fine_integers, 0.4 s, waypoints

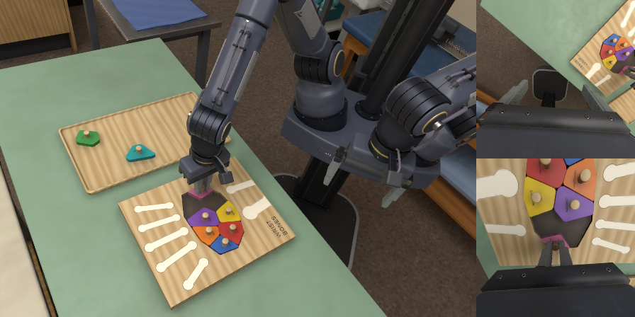R 445 -358 43, 0 0 -100, 84 -55 -1, 13. L 444 -37 240, 0 0 -100, 0 -100 0, 110. Base. Camera 946 -198 787, -64 -11 -76, -35 93 16
44544,-35779,4275,-27592,-14910,25,1311,44432,-3715,23986,-31398,0,29,11000,0,0,0

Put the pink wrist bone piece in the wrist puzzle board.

44511,-35757,4178,-27593,-14912,18,2611,44459,-3736,23973,-31406,0,16,11000,-1,0,-1
